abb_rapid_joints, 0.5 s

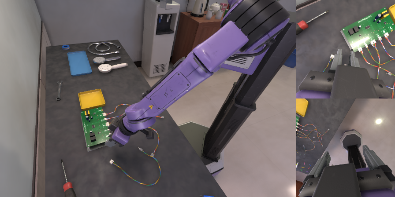R joints 141 2 70 76 108 109 -150, 418 68 1244, 0 0 -100, 0 -100 0, 94. L joints 163 59 -41 99 10 -9 -67, 415 611 884, 50 6 -86, 12 -99 0, 23. Torso joints 795. Camera 207 893 1421, 21 -70 -68, -93 -36 8
T_ROB_R: MoveAbsJ [141.1,1.8,69.9,76.5,108.3,109.0,-150.2], vmax, fine, tool0;
T_ROB_R: g_MoveTo 94.0;
T_ROB_L: MoveAbsJ [163.2,59.2,-41.4,99.2,9.9,-9.2,-66.5], vmax, fine, tool0;
T_ROB_L: g_MoveTo 22.6;
Set_torso [795.2];

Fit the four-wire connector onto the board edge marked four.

T_ROB_R: MoveAbsJ [141.2,1.8,69.9,76.5,108.3,109.0,-150.2], vmax, fine, tool0;
T_ROB_L: MoveAbsJ [166.1,68.5,-47.6,84.1,17.3,-30.7,-85.4], vmax, fine, tool0;
